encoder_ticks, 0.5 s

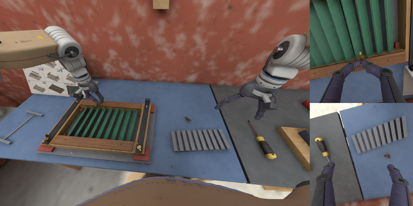R joints 143 55 -130 126 -78 25 89, 307 -364 187, 0 0 -100, 43 90 0, 126, tips 0 -75 146, 0 74 146. L joints 106 17 -119 61 -75 25 23, 498 262 101, 0 0 -100, 36 93 0, 0, tips 0 7 145, 0 -7 146. Torso joints 513. Base. Camera 98 -9 529, 64 -7 -76, -10 -99 0
3678,2671,573,3485,1157,2337,3064,126,0,-75,146,0,74,146,3256,2238,691,2742,1195,2329,2309,0,0,7,145,0,-7,146,513,0,0,2048

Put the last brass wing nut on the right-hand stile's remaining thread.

3679,2672,573,3486,1157,2336,3065,126,0,-74,146,0,73,147,3256,2238,691,2741,1195,2329,2308,0,0,-14,132,0,26,124,513,2,-5,2088
